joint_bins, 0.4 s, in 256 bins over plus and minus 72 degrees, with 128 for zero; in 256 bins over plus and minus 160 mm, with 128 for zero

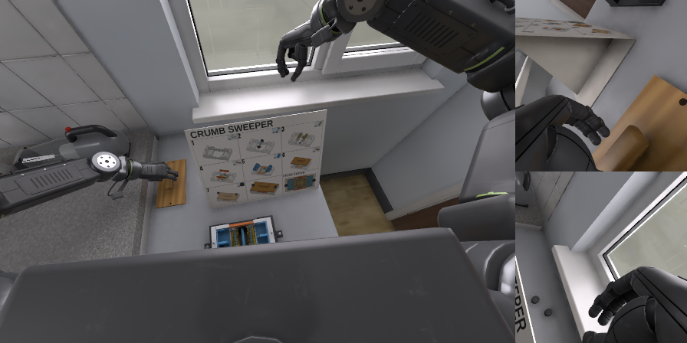R joints 95 49 -78 109 85 -69 22, 521 -117 381, 0 0 -100, 76 64 0, 14, tips 13 26 104, 20 52 105, 5 53 105, -9 34 55, -18 33 50. L joints 66 71 -105 96 127 -29 -100, 438 306 48, 25 2 -97, -8 100 0, 38, tips 12 -14 105, 20 -65 106, 5 -65 106, -9 -33 56, -18 -33 50. Torso joints 852. Base. Head -5 62. Camera 118 -5 653, 47 -4 -88, -9 -100 0

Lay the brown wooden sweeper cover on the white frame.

128 128 128 128 128 128 128 43 128 128 128 128 128 128 128 128 128 128 128 128 128 128 128 130 126 123 125 134 130 122 121 128 128 128 128 128 128 128 128 128 128 128 128 128 128 128 127 128 128 128 128 128
